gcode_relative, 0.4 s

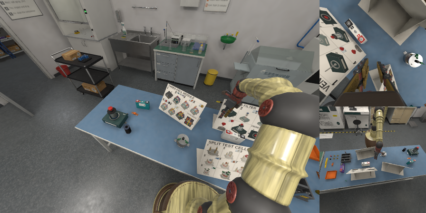R 636 -151 274, 0 0 -100, -70 71 0, 28. Base. Camera 55 207 922, 65 15 -75, 22 -97 0

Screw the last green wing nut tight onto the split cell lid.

G91 G1 X56.0 Y-69.7 Z31.0 A-0.1 B0.3 C-0.5 S27.8
